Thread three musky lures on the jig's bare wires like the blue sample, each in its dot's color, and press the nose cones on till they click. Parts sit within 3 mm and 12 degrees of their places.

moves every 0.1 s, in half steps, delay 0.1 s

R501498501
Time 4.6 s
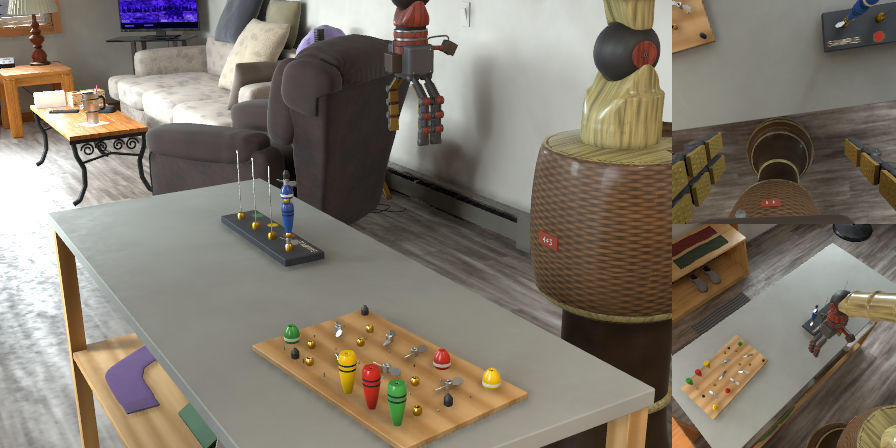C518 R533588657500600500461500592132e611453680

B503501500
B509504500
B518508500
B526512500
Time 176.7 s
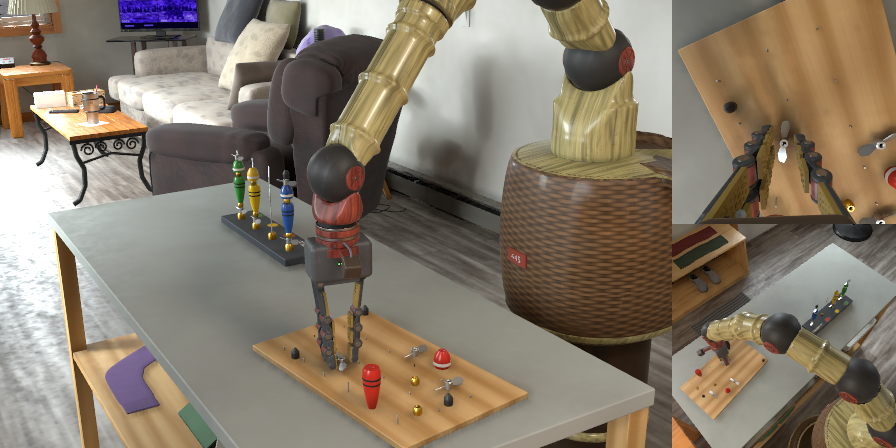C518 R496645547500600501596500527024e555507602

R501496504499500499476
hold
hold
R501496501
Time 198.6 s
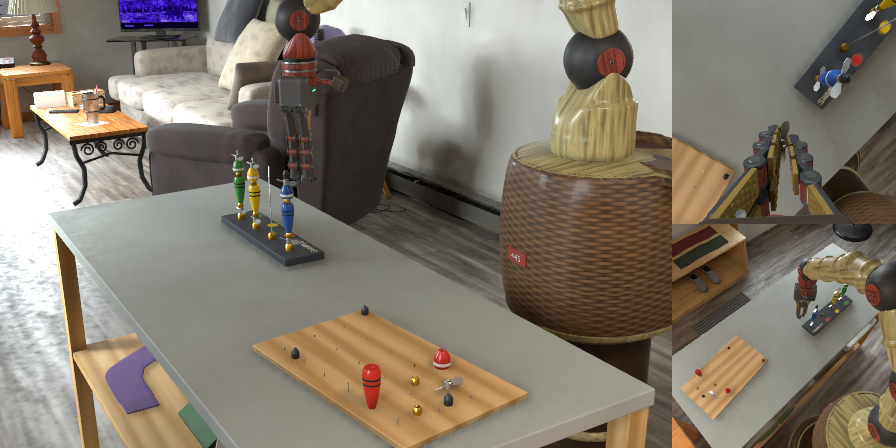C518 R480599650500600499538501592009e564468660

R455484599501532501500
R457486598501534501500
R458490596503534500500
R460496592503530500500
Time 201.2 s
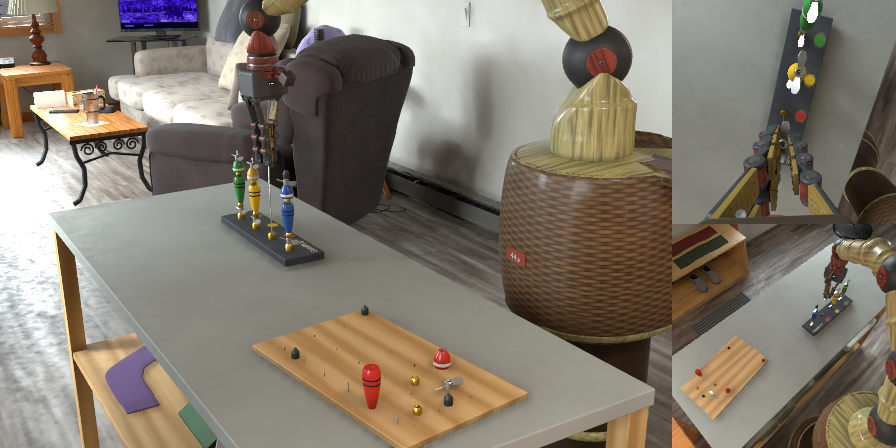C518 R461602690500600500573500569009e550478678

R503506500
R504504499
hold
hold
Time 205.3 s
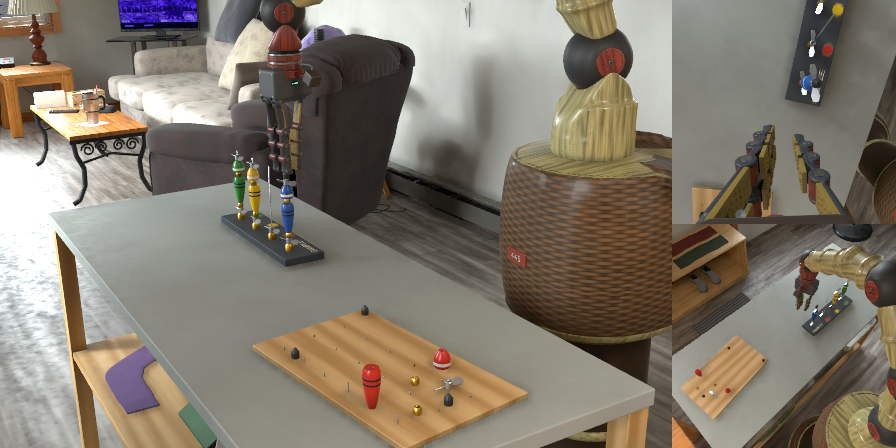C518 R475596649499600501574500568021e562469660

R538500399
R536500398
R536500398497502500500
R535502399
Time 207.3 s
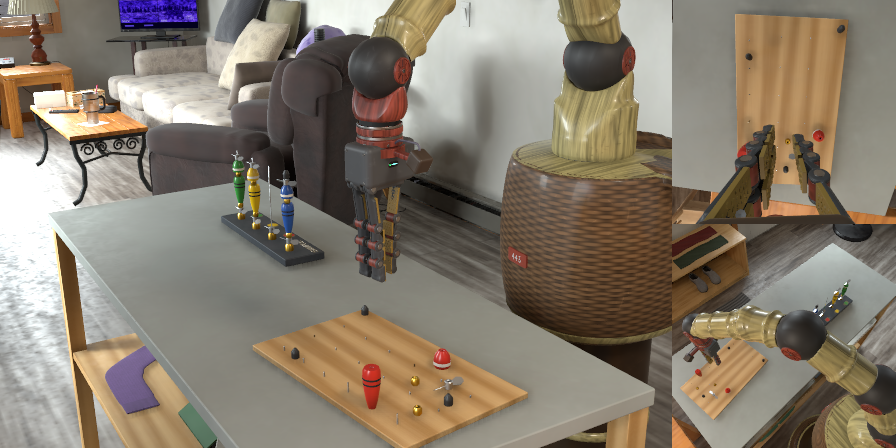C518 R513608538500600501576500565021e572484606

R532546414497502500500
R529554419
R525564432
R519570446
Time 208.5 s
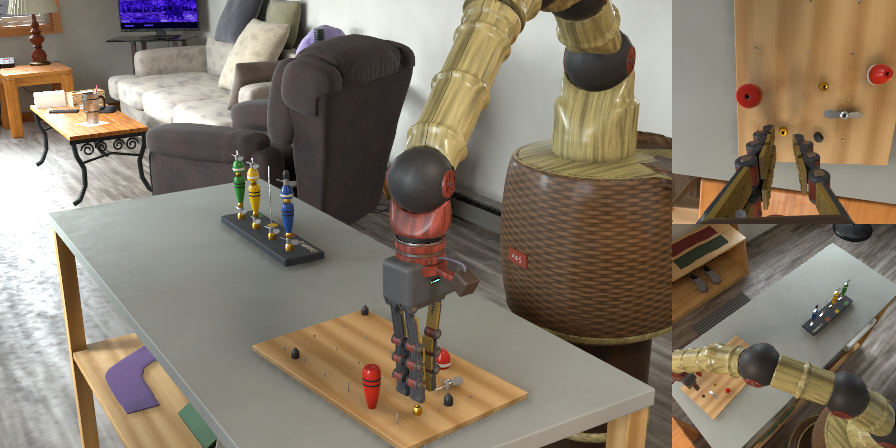C518 R523637509500600500577500564021e571511584

hold
hold
R500496506
R499496507
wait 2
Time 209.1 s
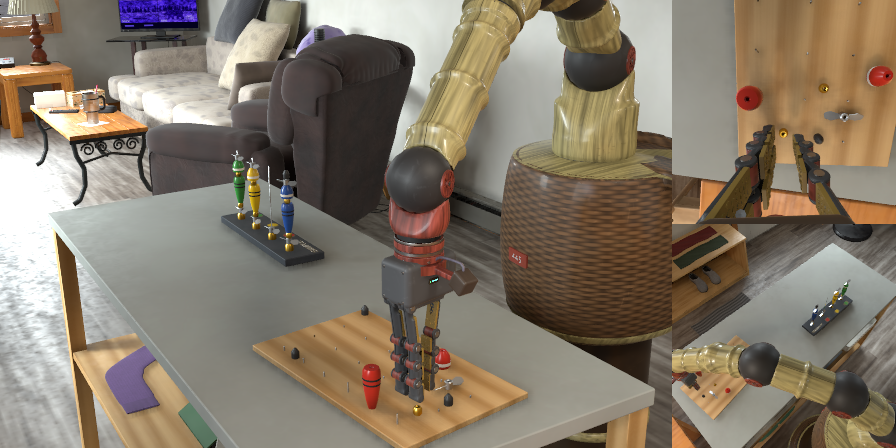C518 R522637510500600500577500564021e571511584

hold
R503514503
R501532504
R501538504
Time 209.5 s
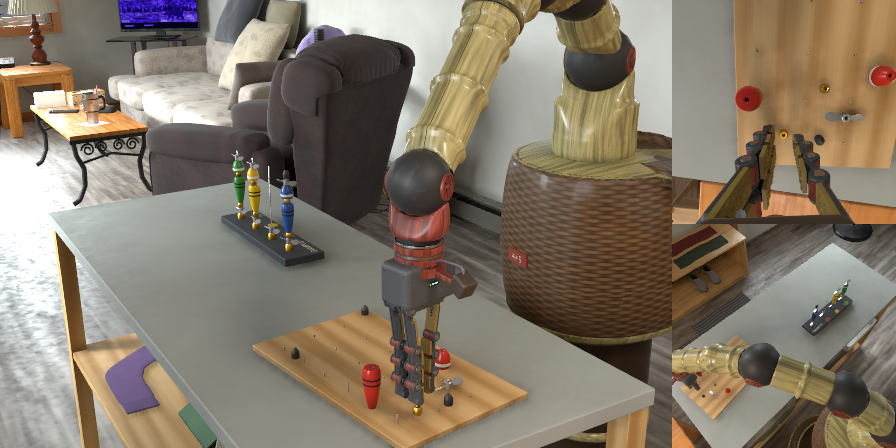C518 R522640510500600500577500564021e570511584

R499526501500502500500
R503514503
hold
hold
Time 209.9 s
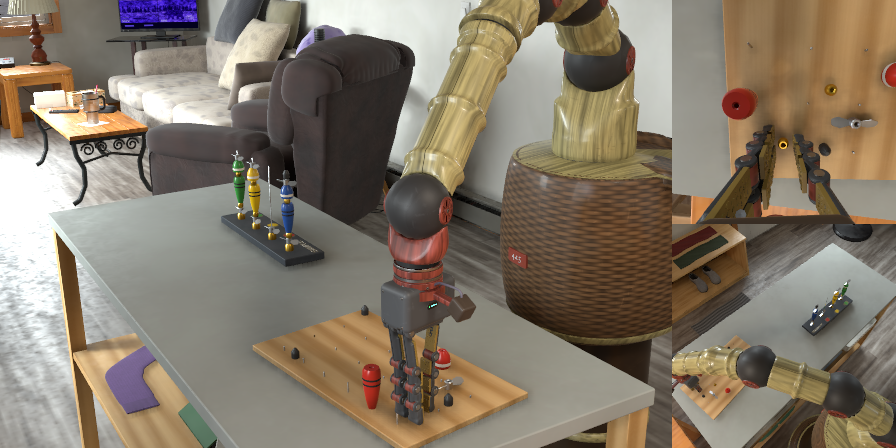C518 R522646510500600500577500563021e569516583

R500494503500500500479
hold
hold
hold
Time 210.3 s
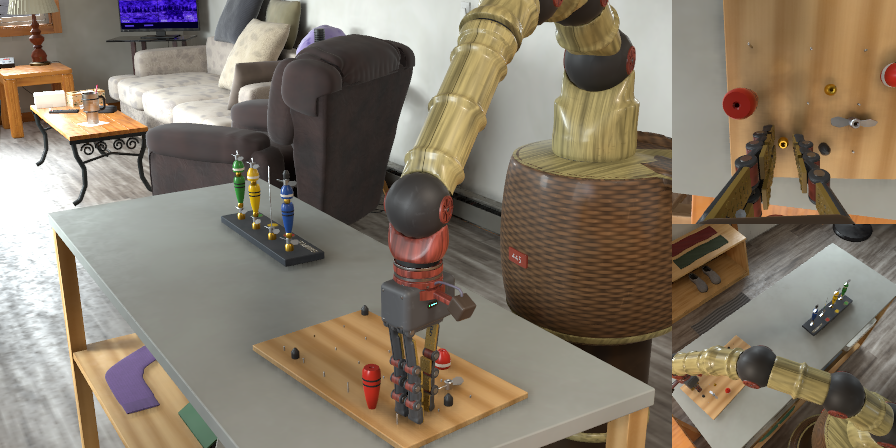C518 R522646510500600500577500563019e569516583

hold
hold
hold
hold
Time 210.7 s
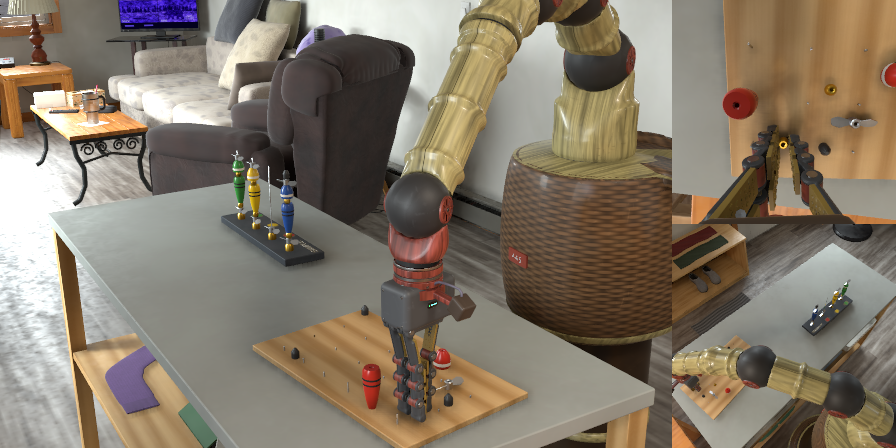C518 R522646510500600500577500563010e569516583

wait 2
R501472504
R500446506
R496420516
R492410534500500500500
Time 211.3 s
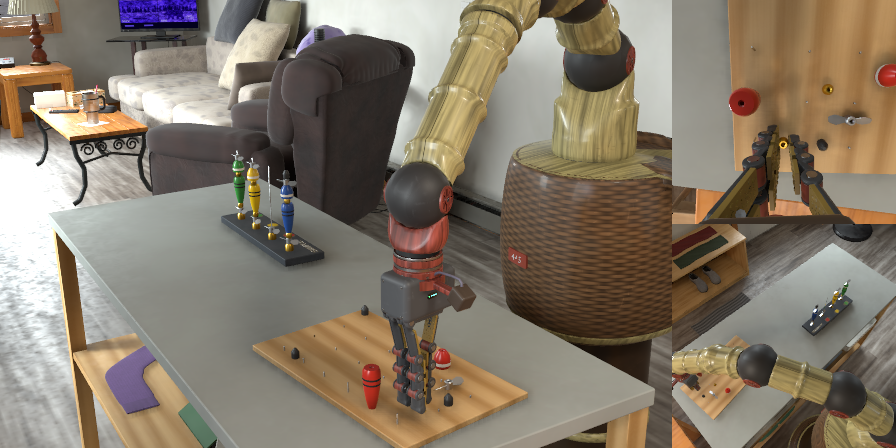C518 R522640510500600500577500563010e570512584

R483408554
R478418571
R472430582
R471440589
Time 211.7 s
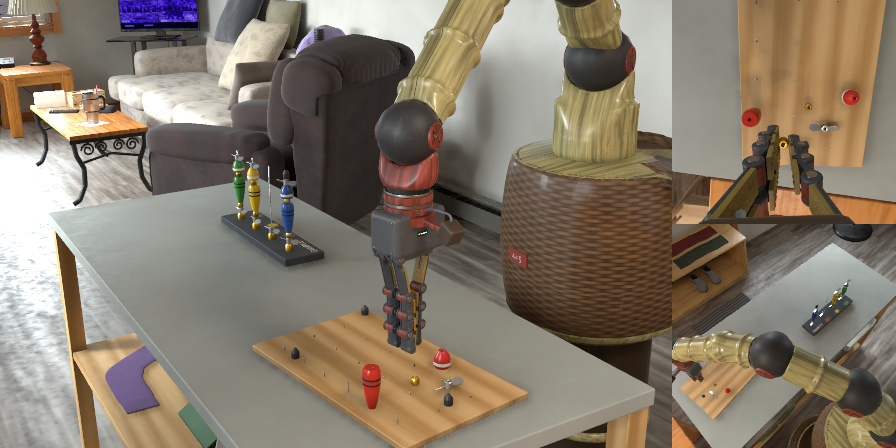C518 R519622520499600499577501563010e571497594

R470450594501502499500
R470454596
R468460601
R467464602
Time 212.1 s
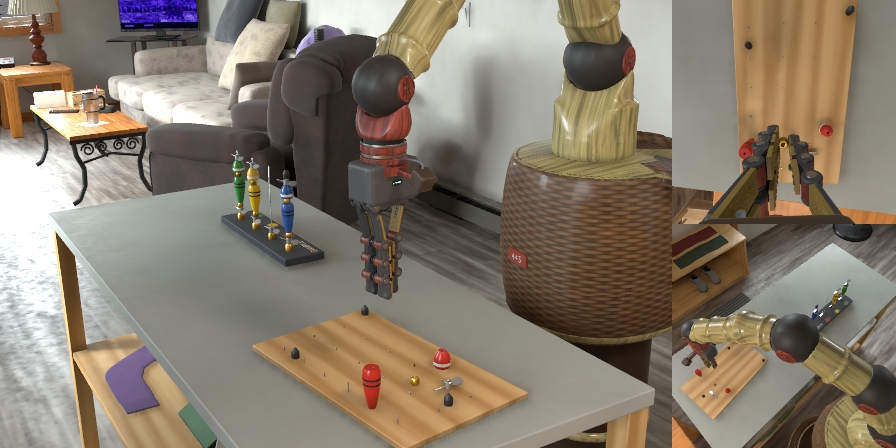C518 R512611539500600499578501563010e571485607

R465468603
R465472603
R467476605503502500500
R467478605
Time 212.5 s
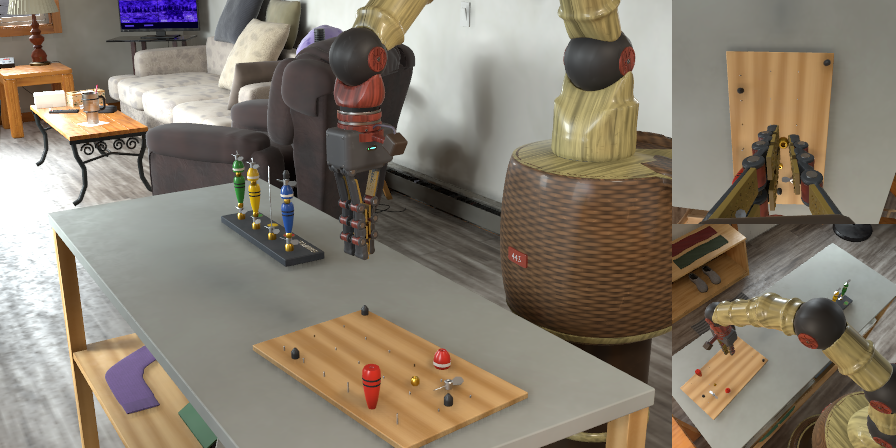C518 R505605561500600499578501563010e570477620

R467478605
R467480605
R464482605
R465484606
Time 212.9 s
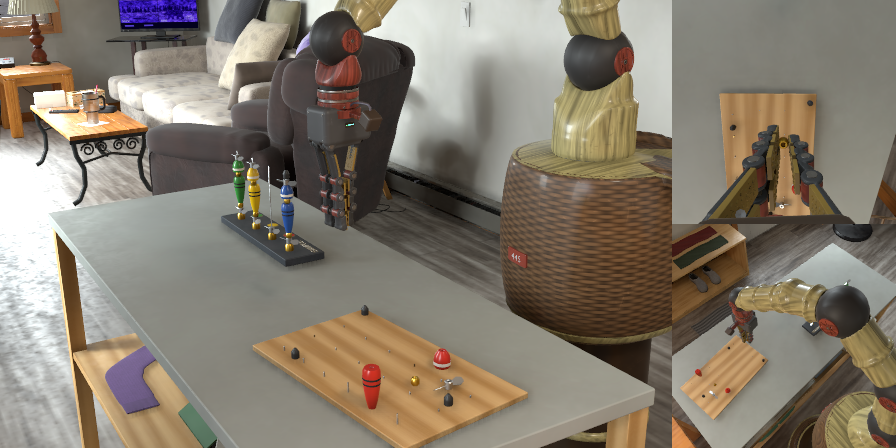C518 R497601583500600499578501562010e569471631

R467484605
R467486605500502500500
R467488605
R465488606
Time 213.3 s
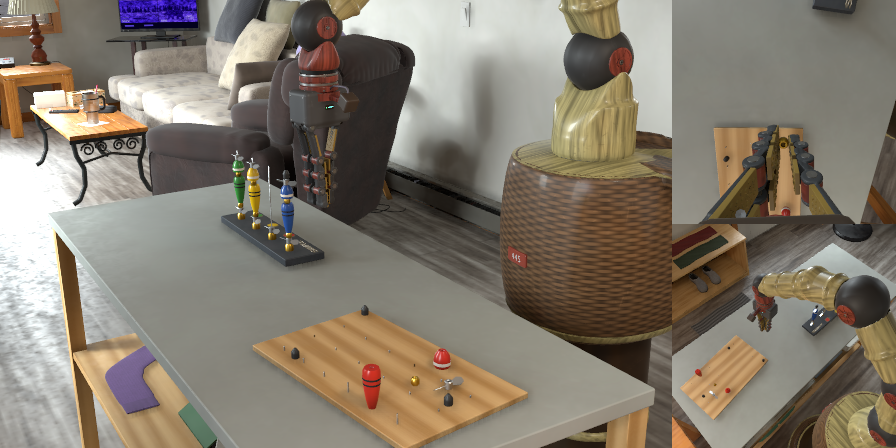C518 R490598605500600499579501562010e568469642

R467488605503500500500
R467488605
R467490605
R467490605501502501500
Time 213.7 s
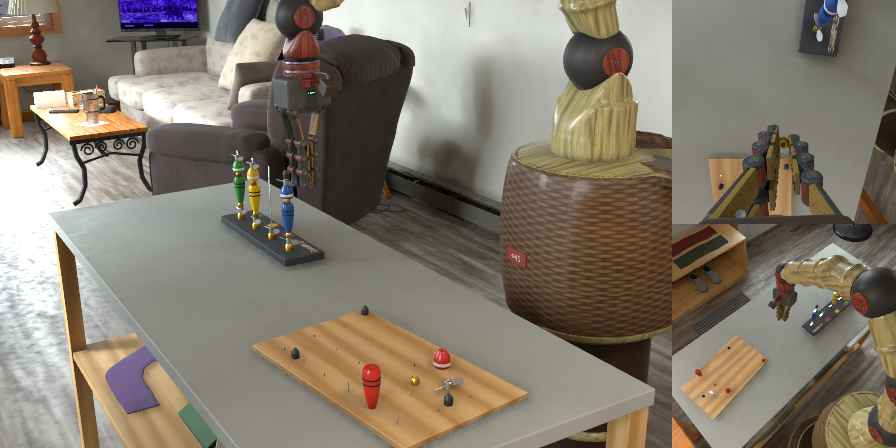C518 R482596628500600499579500561010e565468651

R465490603
R465490603
R465492603
R467494605
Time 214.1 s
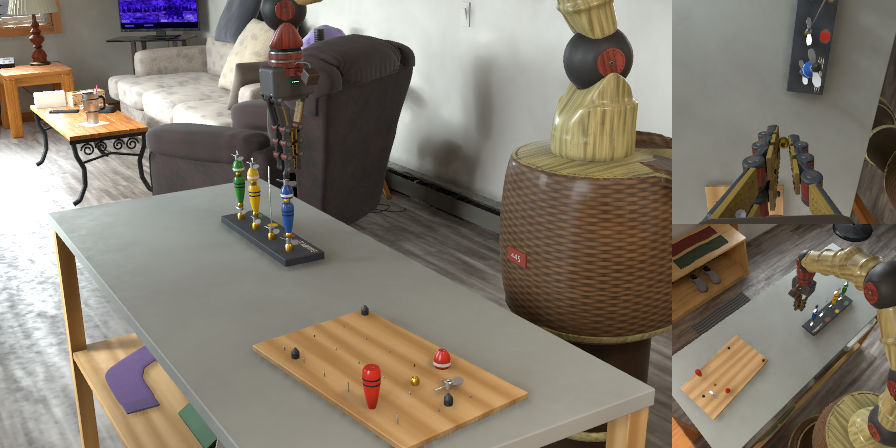C518 R474595650500600499580501561010e562469661

R468496603
R468498601503502500500
R468502598
R470504594
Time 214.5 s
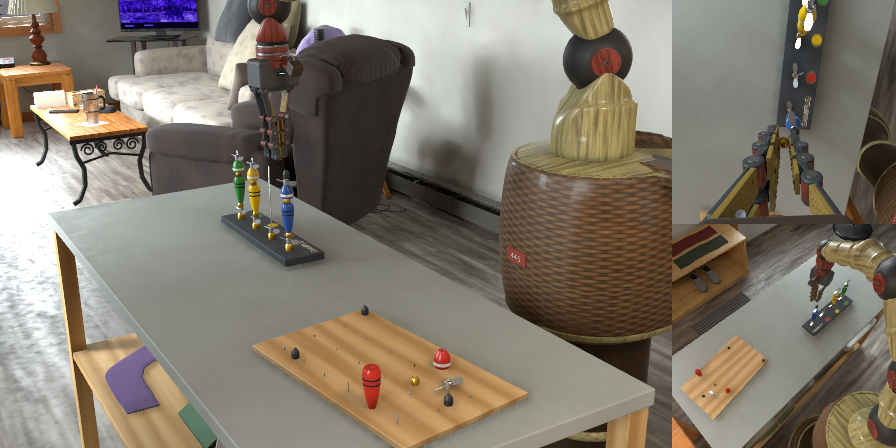C518 R467594673500600499580500560010e557472670

R476510578
R482514558
R492516534
R496514516
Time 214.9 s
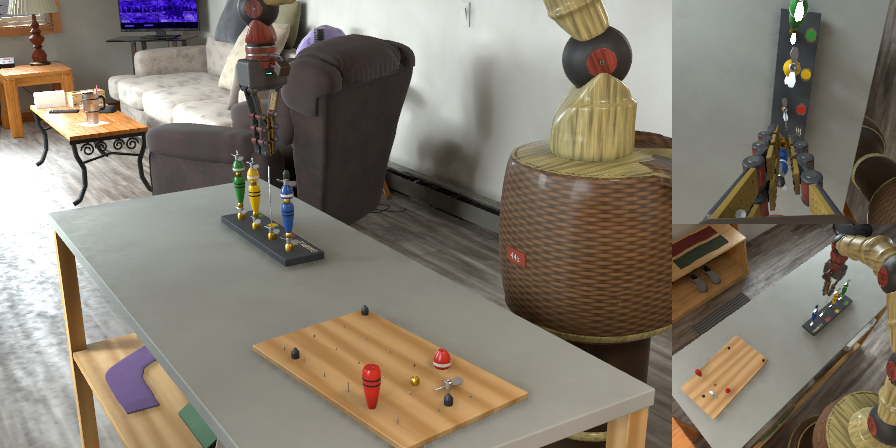C518 R461597690501600500580500560010e551477678

R501508504
hold
hold
hold
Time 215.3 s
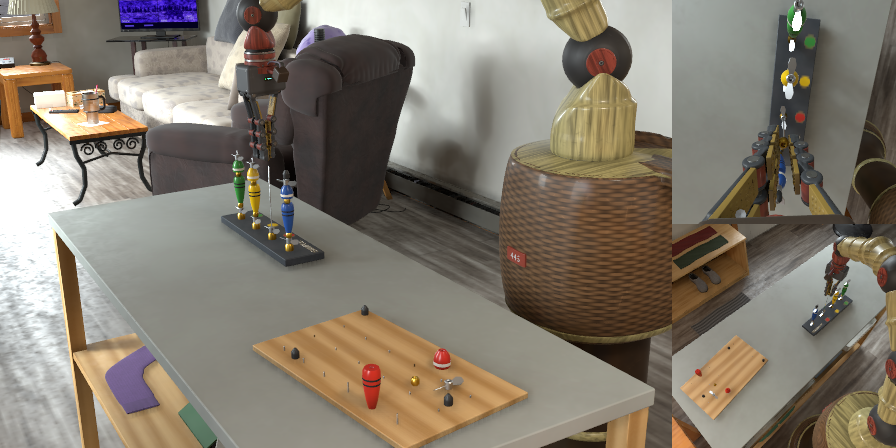C518 R460600692500600500580500560010e550478679

hold
R503498497
R504496496
hold
hold
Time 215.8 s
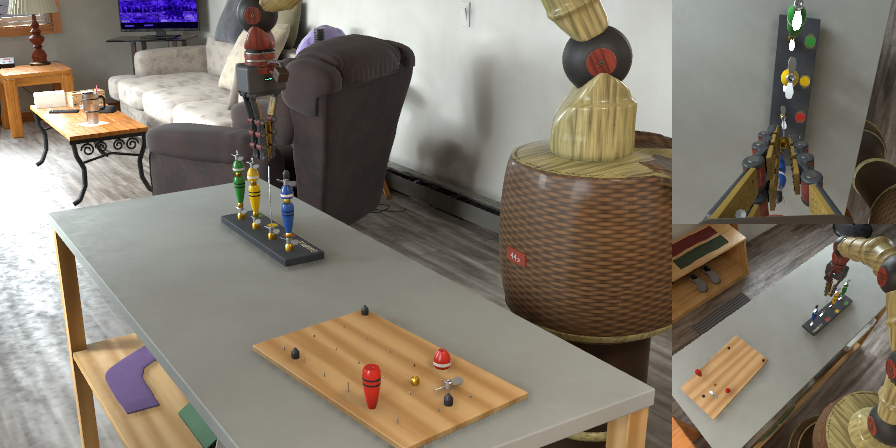C518 R460600692500600500580500560010e550478679

R504498499
hold
R504498499
R506500494
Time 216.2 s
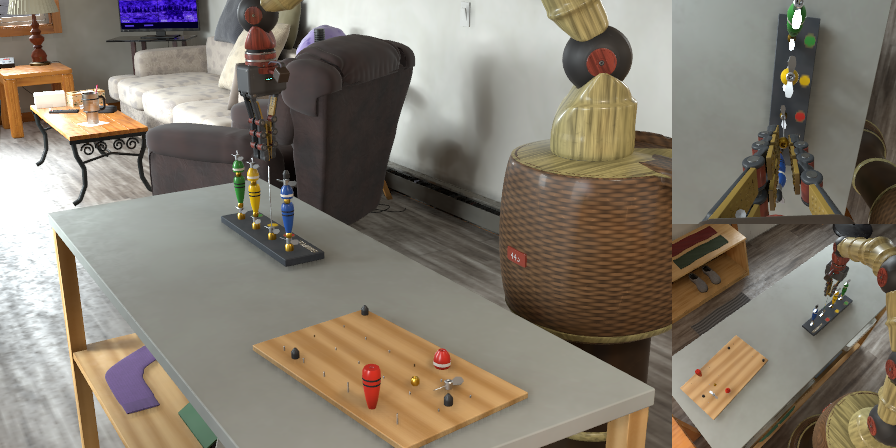C518 R460600692500600500580500560010e550478679

R507504493
R508504491
R508504494
R506506497
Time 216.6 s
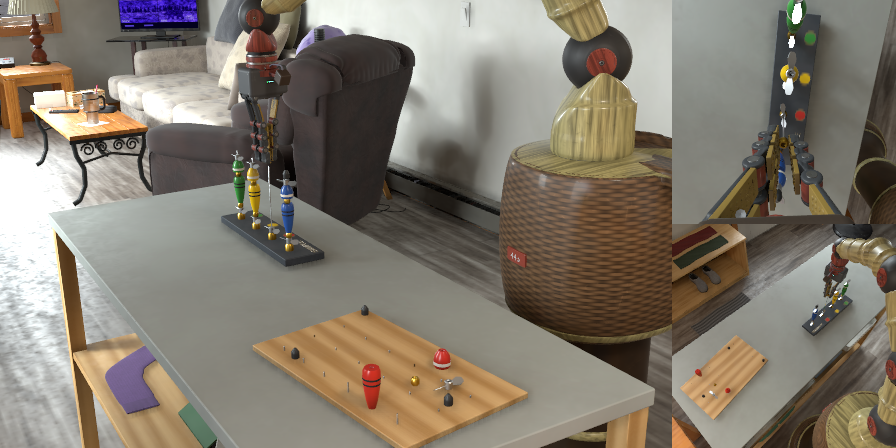C518 R461601691500600500580500560010e550478678

R504508499
R503508497
R503508497
R504506499
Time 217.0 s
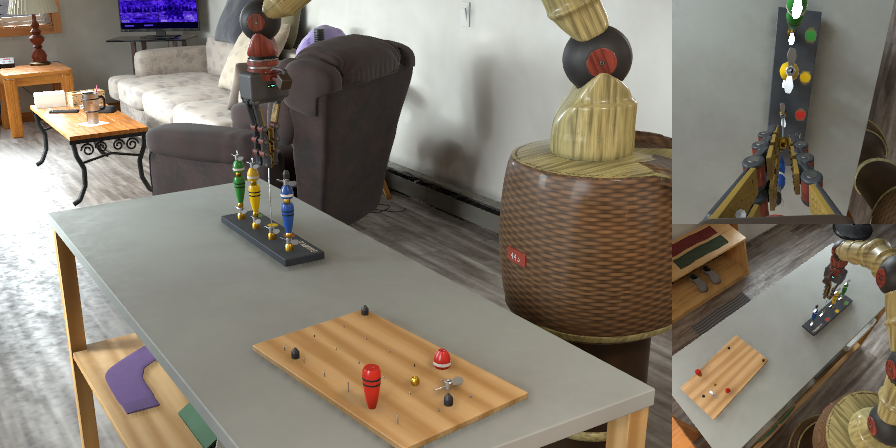C518 R461604691500600500580500560010e549479678

R503500500499500501500
hold
hold
hold
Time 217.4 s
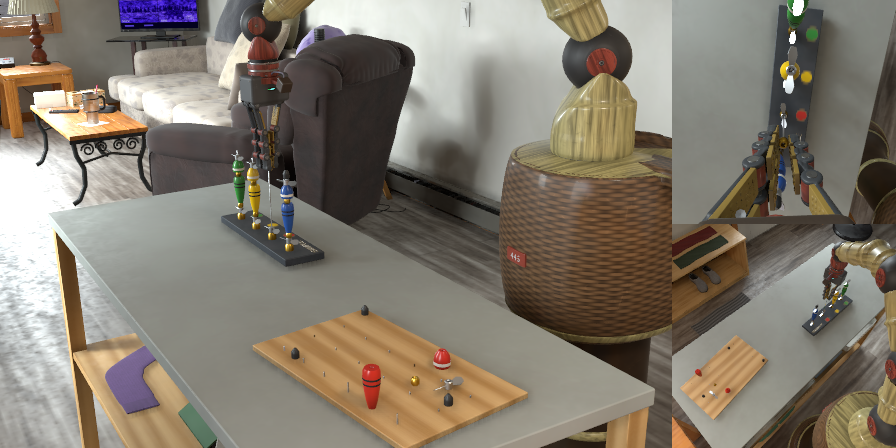C518 R461605691500600500580500560010e549479678

R503518497
R503542497
R504560499
R503566500
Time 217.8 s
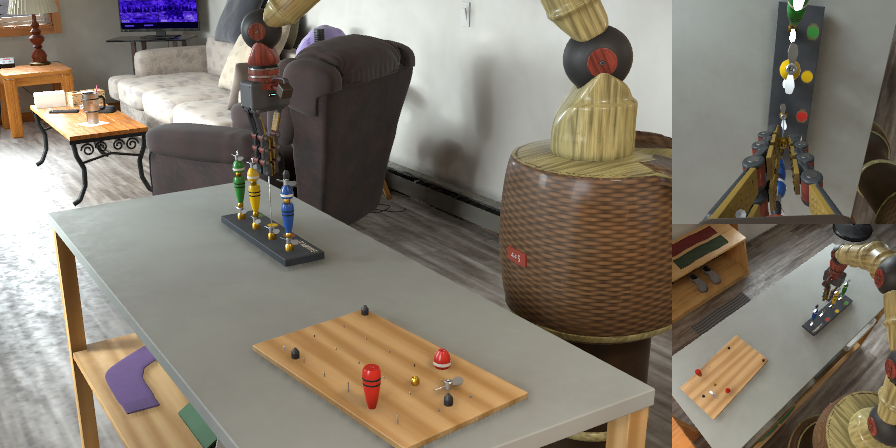C518 R461609691500600499580500560010e547482679

R504568499
R504568499
R504564499
R504560499
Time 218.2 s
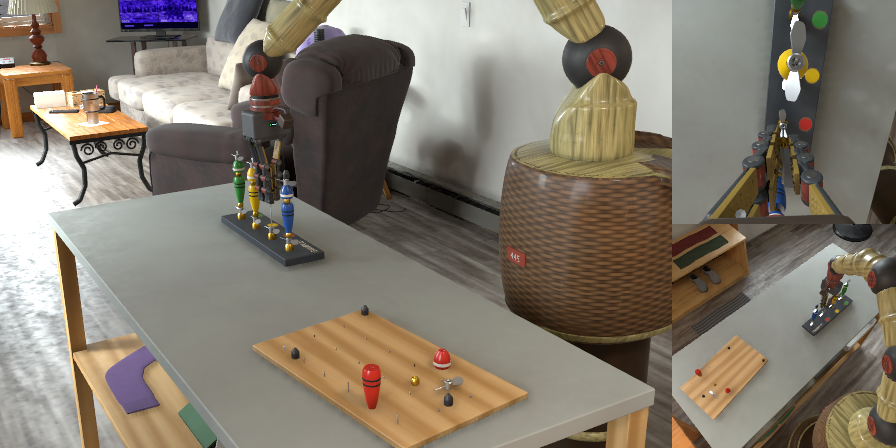C518 R461625691500600500580500560010e542489679

R503546497
R504530499500500500511
R504512499
hold
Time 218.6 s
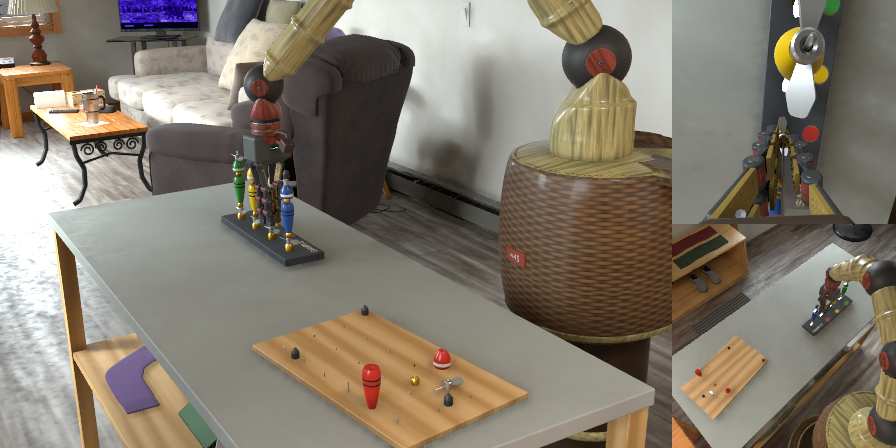C518 R461636691500600500580500560010e538495680

hold
hold
hold
hold
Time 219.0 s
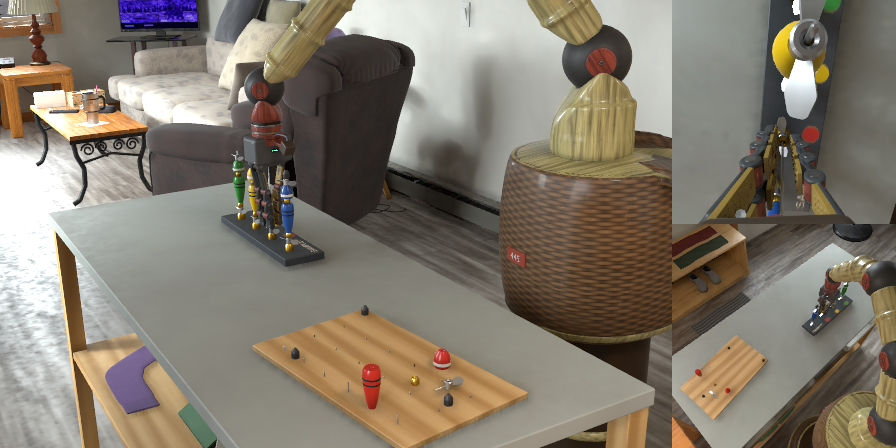C518 R461636690500600500580500560018e537496680

hold
hold
hold
R501474499
R501446499
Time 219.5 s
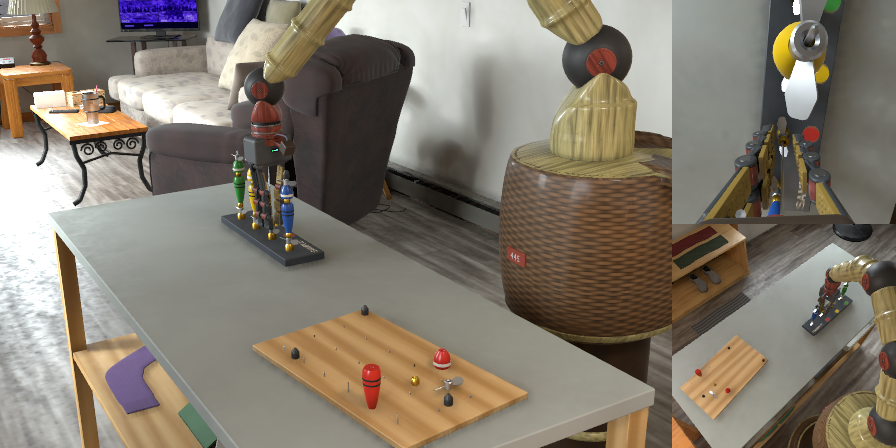C518 R461636690501600500580500560021e537496680

R501418499
R503402500
R503392500
R503392500500500500516
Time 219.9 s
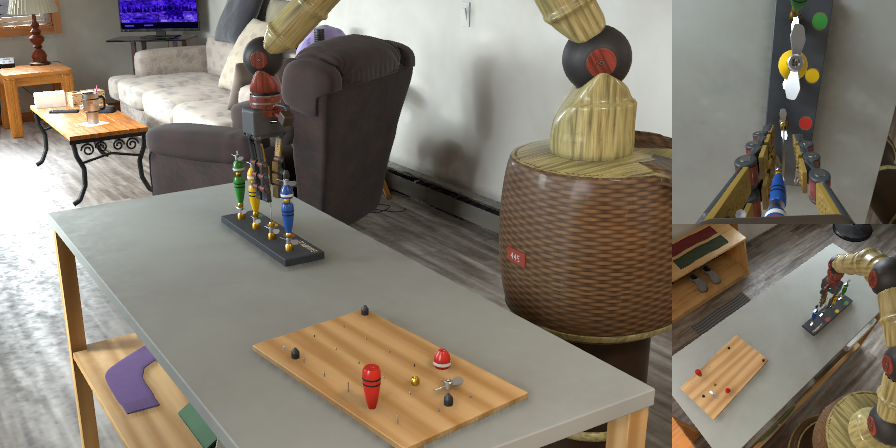C518 R461618691500600500580500560021e543487679

R503404494
R507422482
R514446452
R521464422
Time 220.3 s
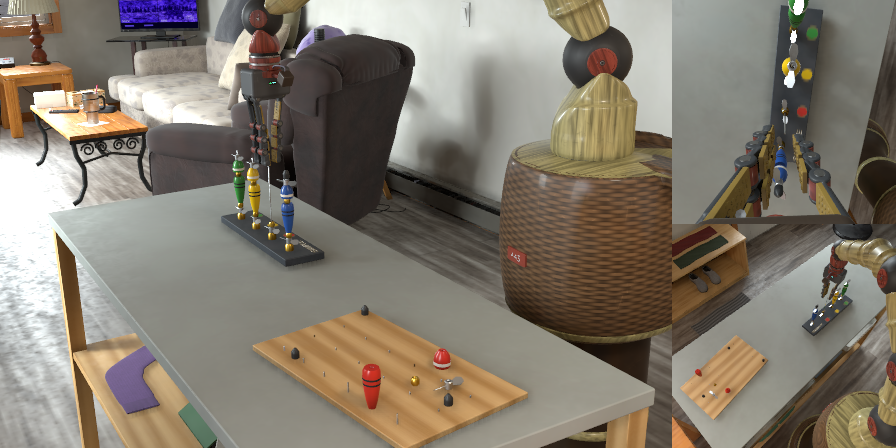C518 R462600688499600500580501560023e551477677

R528480404
R529488397
R530496395
R530502395
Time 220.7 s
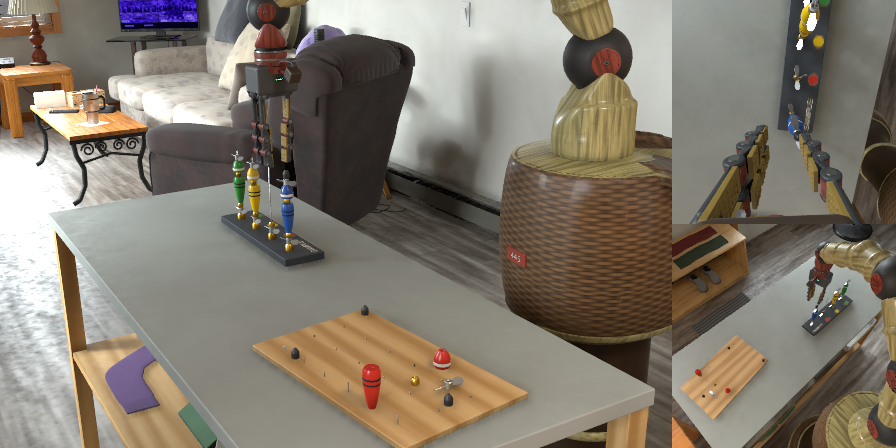C518 R467597667499600500580500560037e556472669

R530506395
R530508395
R530508395
R532510397
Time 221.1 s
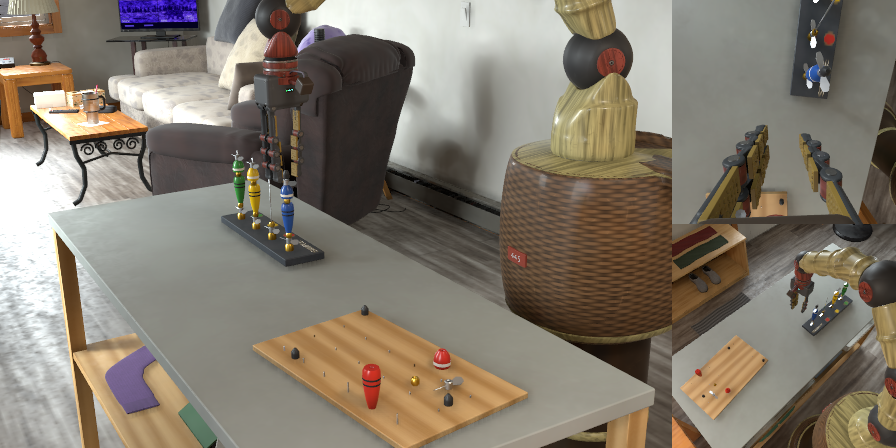C518 R473599644500600500580500560037e559471659

R529512397
R528512398
R528512398
R528514398
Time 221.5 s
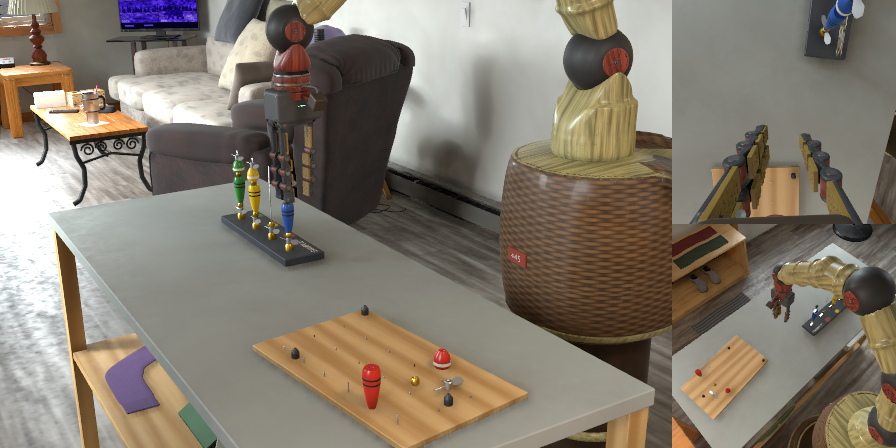C518 R479602622500600500580500560037e561472649

R530516398
R529516399
R529516399
R529516399
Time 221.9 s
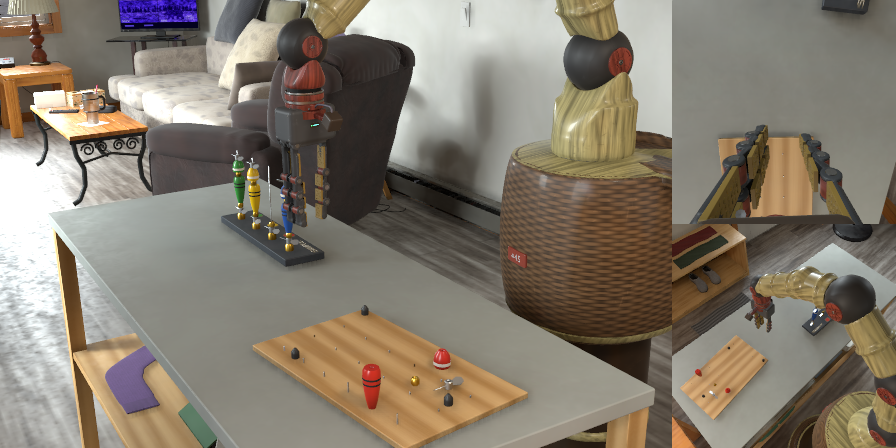C518 R485606599500600500580500560037e561474638

R529516399
R528516401
R528516401
R528516401
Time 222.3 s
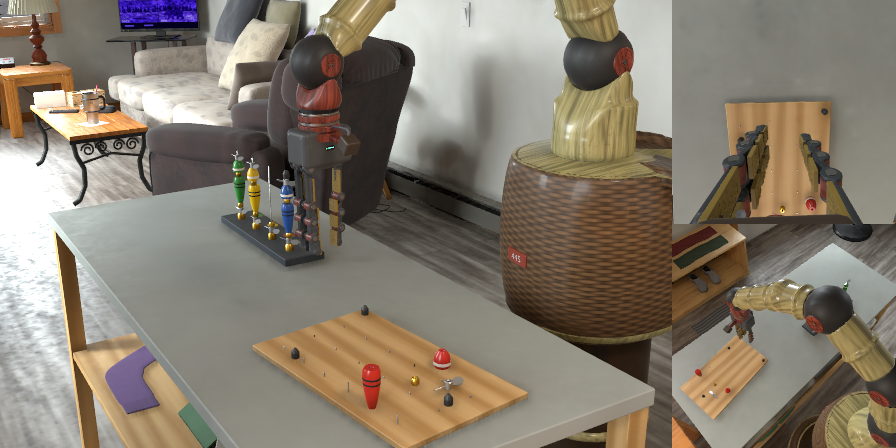C518 R491610576500600501580500560037e562479626

R528518401
R528518401
R528520401
R526518402
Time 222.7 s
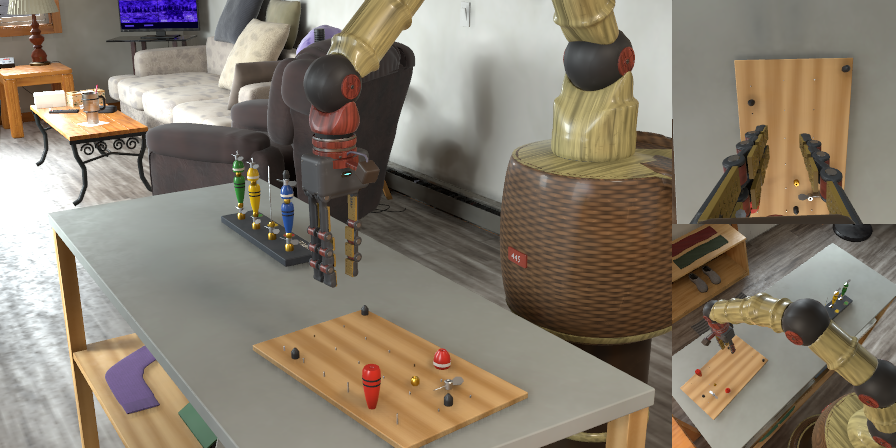C518 R497615554500600500580500560037e562486614

R526520402
R526522402
R528524406
R525524412
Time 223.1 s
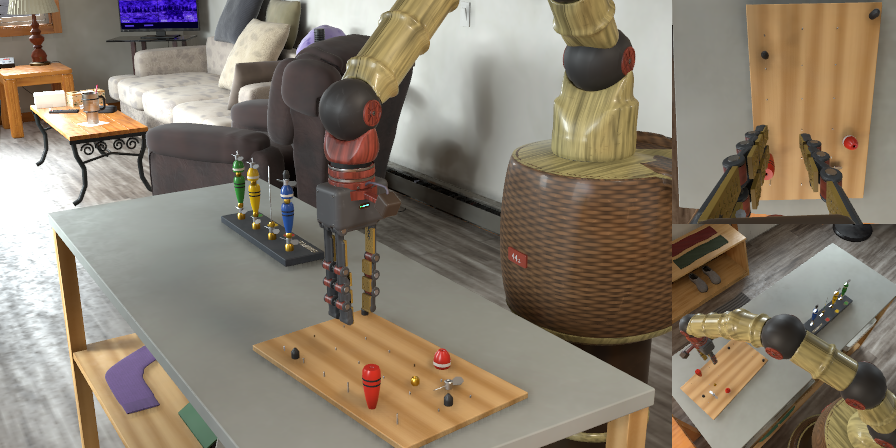C518 R503620532500600500580500560037e563496601

R522522426
R517520443
R511516466
R507512482
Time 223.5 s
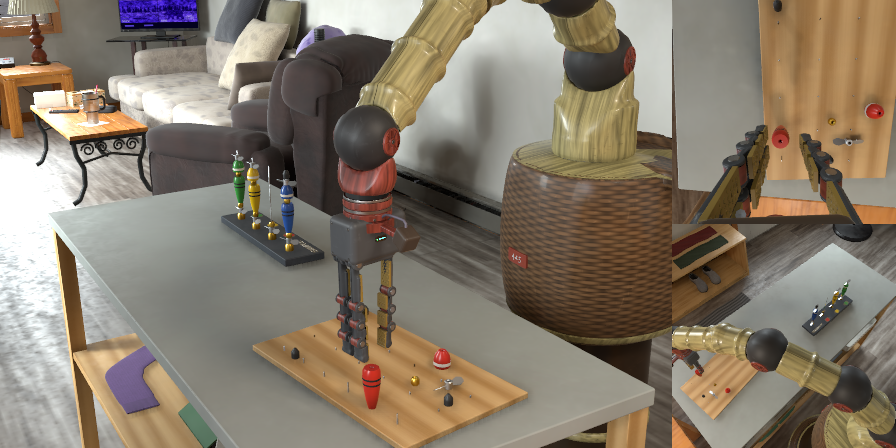C518 R507626516500600500580500560037e564506591

R503506494
hold
R501496504500500500500
R501496504
hold
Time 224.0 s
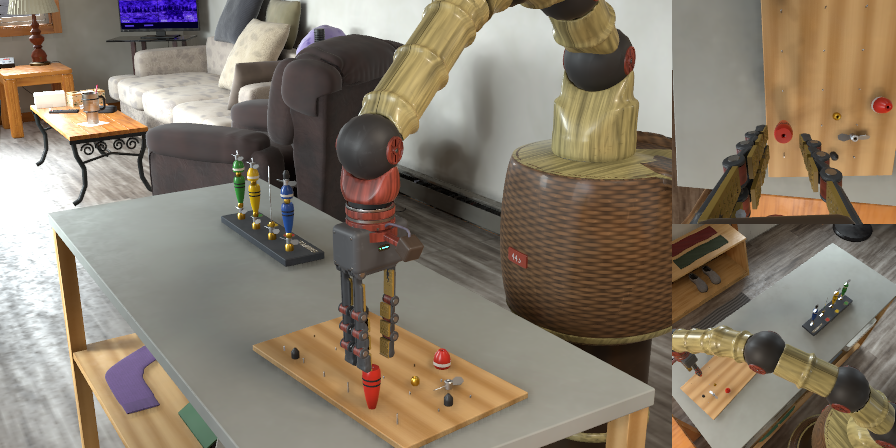C518 R507627515500600500580500560037e564509589

hold
hold
R500496506
R499494507
hold
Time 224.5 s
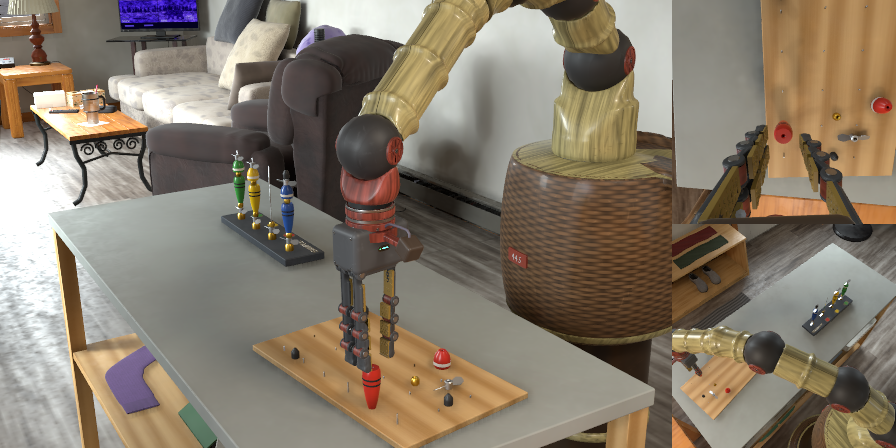C518 R507628515500600500580500560037e564509589

hold
hold
R503510503
R501524504
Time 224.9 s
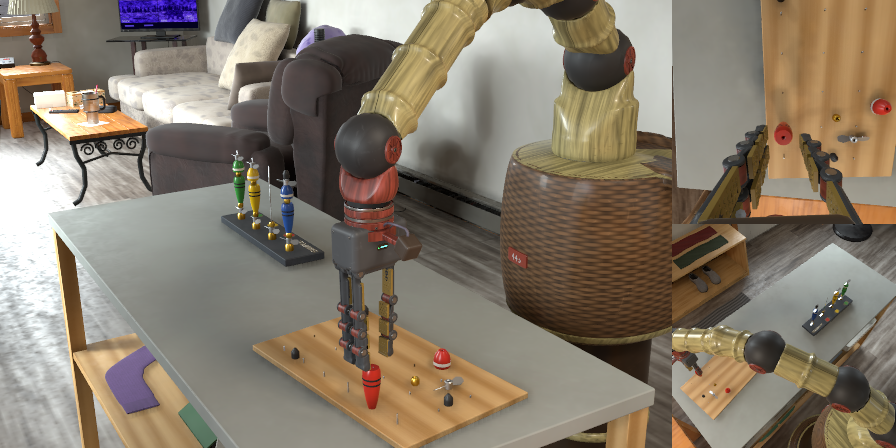C518 R507627515500600500580500560037e564509589

R501532504
R500530503
R501524504
R501516504
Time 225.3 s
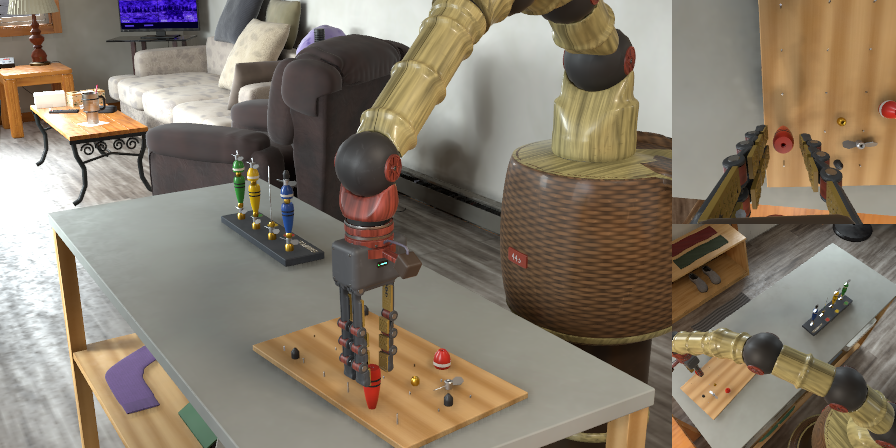C518 R507634515500600500580500560037e563513588

R501504504
R503498503
hold
R501494501500500500462
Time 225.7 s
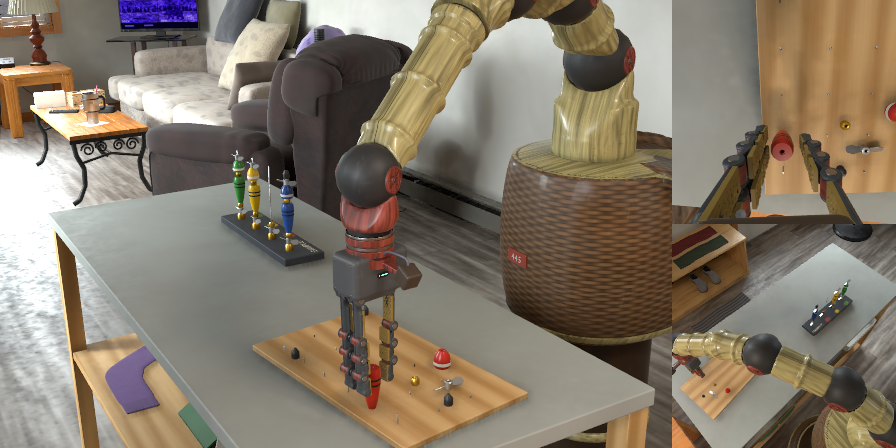C518 R507637515500600500580500560037e563514588

hold
hold
hold
R501496504
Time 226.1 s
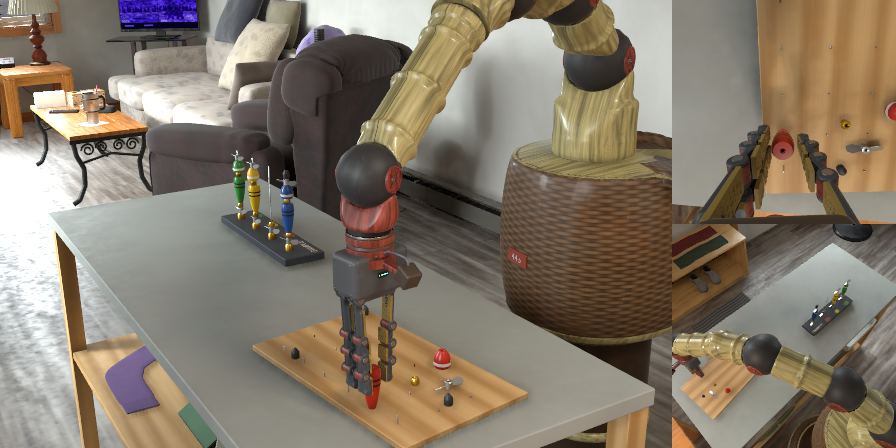C518 R507637515500600500580500560029e563514588

hold
hold
hold
hold
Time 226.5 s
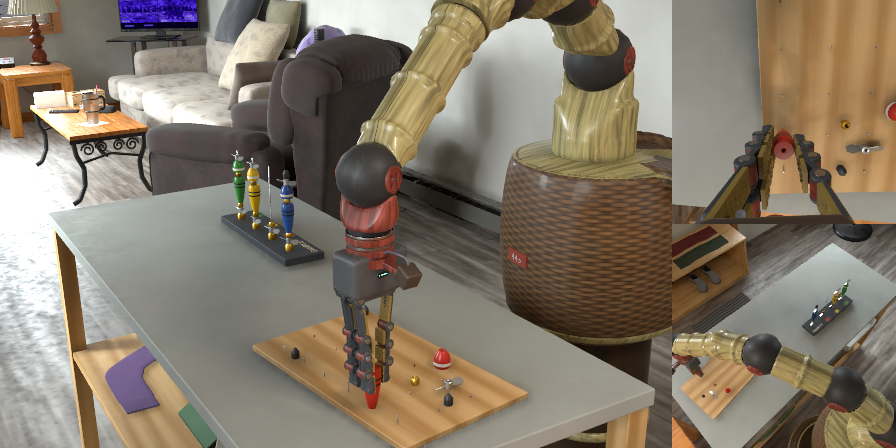C518 R507637515500600500580500560022e563514588

hold
R501474504
R500450506
R497438517
R493444538
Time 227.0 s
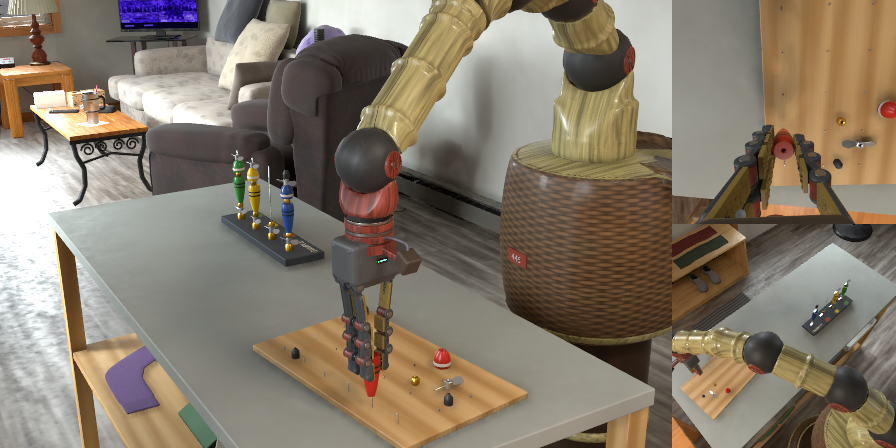C518 R507631516500600500580500560022e563511589

R485448564
R478450585
R475456599
R477462601
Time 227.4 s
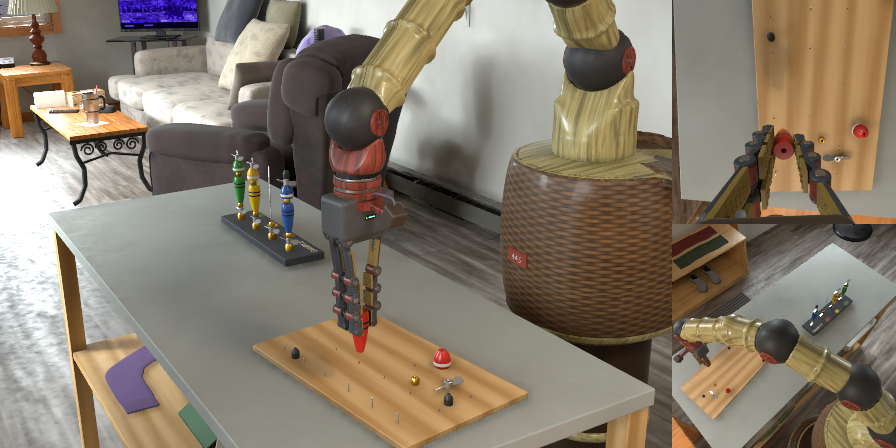C518 R503620531500600499580501560022e563499598

R475464599
R475466602
R474466603
R474470603
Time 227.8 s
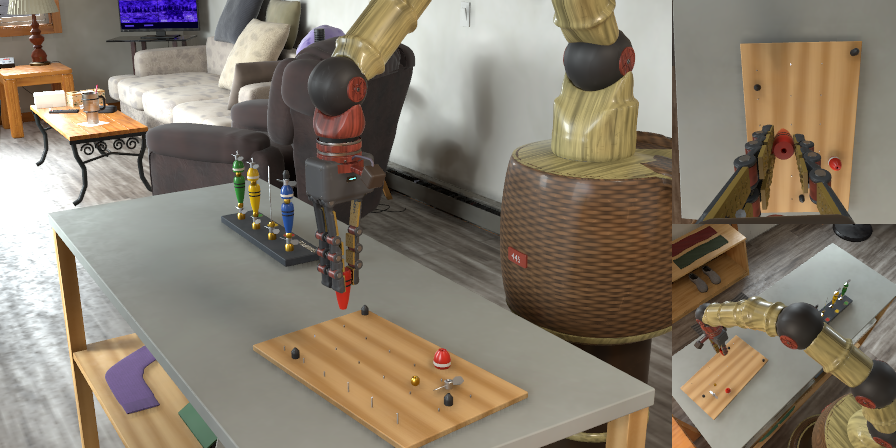C518 R497613552500600499580501560022e563488610

R474470603
R474470603
R474470603
R474472603
